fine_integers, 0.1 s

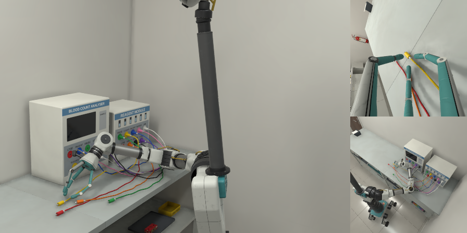R 665 -132 937, 28 74 -62, -22 -58 -79, 35, tips 0 -23 200, 21 12 200, -21 12 200. Base. Camera -2 1280 1660, 15 -96 -23, -98 -17 6
66544,-13203,93738,-22063,4028,-2018,3487,0,-2340,19956,2080,1217,19961,-2065,1224,19953,0,0,0

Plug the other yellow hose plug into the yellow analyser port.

67020,-11280,92298,-22019,4175,-1955,2214,0,-1940,19856,1480,917,19861,-1565,923,19853,11,2,0
